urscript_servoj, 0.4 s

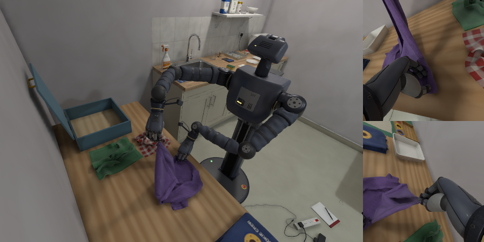R joints 95 35 -90 74 97 -57 -6, 671 -139 1095, 0 0 -100, 72 69 0, 0, tips 14 48 123, 22 50 126, 5 47 125, -13 47 122, -28 49 109. L joints 51 -7 -87 78 12 -89 107, 489 -149 827, 6 -16 -99, -94 -33 0, 27, tips 15 -26 124, 21 -67 125, 4 -68 125, -13 -68 121, -27 -69 110. Torso joints 740. Base. Camera 1041 333 1690, -58 -53 -62, -72 69 9
servoj([1.6626, 0.6131, -1.5705, 1.2830, 1.6891, -0.9982, -0.1065]) # right
rq_move(255) # right
set_thumb([0.014, 0.048, 0.123]) # right
set_index([0.022, 0.050, 0.126]) # right
set_middle([0.005, 0.047, 0.125]) # right
set_ring([-0.013, 0.047, 0.122]) # right
set_little([-0.028, 0.049, 0.109]) # right
servoj([0.8858, -0.1138, -1.5108, 1.3553, 0.2112, -1.5545, 1.8593]) # left
rq_move(184) # left
set_thumb([0.015, -0.026, 0.124]) # left
set_index([0.021, -0.067, 0.125]) # left
set_middle([0.004, -0.068, 0.125]) # left
set_ring([-0.013, -0.068, 0.121]) # left
set_little([-0.027, -0.069, 0.110]) # left
set_torso([0.740])
set_base([0.000, 0.000, 0.0000])

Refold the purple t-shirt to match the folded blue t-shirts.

set_thumb([0.021, 0.085, 0.098]) # right
set_index([0.018, 0.025, 0.112]) # right
set_middle([0.005, 0.035, 0.118]) # right
set_ring([-0.013, 0.048, 0.122]) # right
set_little([-0.028, 0.050, 0.109]) # right
servoj([0.8971, -0.2071, -1.5231, 1.2544, 0.2192, -1.5441, 1.8700]) # left
rq_move(185) # left
set_thumb([0.015, -0.025, 0.124]) # left
set_middle([0.003, -0.068, 0.125]) # left
set_ring([-0.012, -0.067, 0.121]) # left
